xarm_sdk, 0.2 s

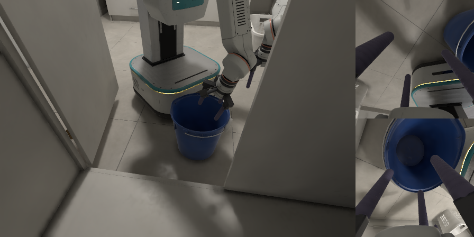R 518 -169 338, -30 -3 -95, -75 -62 25, 93. L 512 133 345, 0 0 -100, 0 -100 0, 116. Camera 927 -647 862, -58 42 -69, 59 81 0
right.set_servo_cartesian([518.1, -168.7, 337.6, 165.2, 9.0, -52.8])
right.set_gripper_position(681)
left.set_servo_cartesian([512.5, 133.4, 345.2, 180.0, 0.0, 0.0])
left.set_gripper_position(850)

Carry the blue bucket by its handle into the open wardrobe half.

right.set_servo_cartesian([544.3, -139.6, 330.5, 162.8, 9.1, -60.1])
left.set_servo_cartesian([513.0, 133.7, 345.2, 180.1, 0.0, 0.0])
